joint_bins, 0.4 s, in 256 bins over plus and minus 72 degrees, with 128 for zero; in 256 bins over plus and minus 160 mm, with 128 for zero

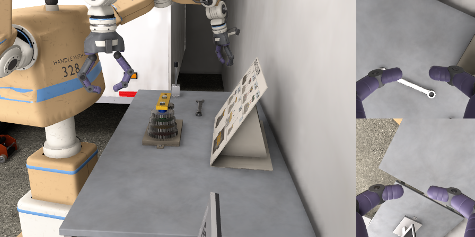R joints 153 33 -118 122 -72 47 133, 302 -246 291, 0 0 -100, 76 65 0, 28, tips 0 -23 130, 0 22 131. L joints 127 44 -137 62 -73 20 -130, 492 539 197, 21 15 -97, 58 -81 0, 32, tips 0 24 130, 0 -24 131. Torso joints 484. Base. Camera 679 -1048 562, -23 90 -36, 97 25 1

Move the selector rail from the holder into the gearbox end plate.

128 128 128 128 128 128 128 57 128 128 128 128 128 128 128 128 127 127 128 130 125 64 128 128 128 128 128 128 128 128 128 128
